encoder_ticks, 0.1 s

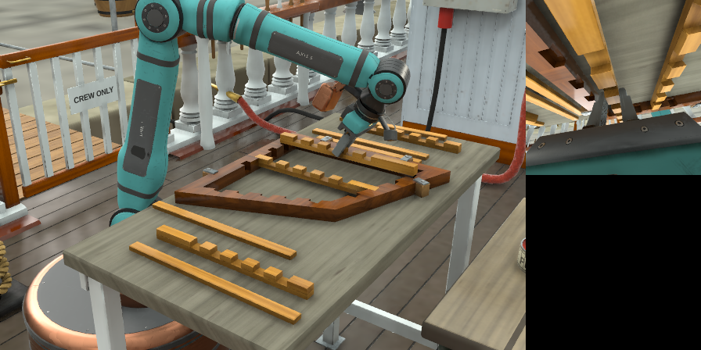R joints 3 7 101 11 101 -160, 612 10 54, -47 21 -86, -41 -91 0, 21. Camera 742 -1417 625, -20 89 -41, 98 22 -1
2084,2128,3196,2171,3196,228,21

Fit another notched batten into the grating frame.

2082,2130,3198,2167,3194,231,10
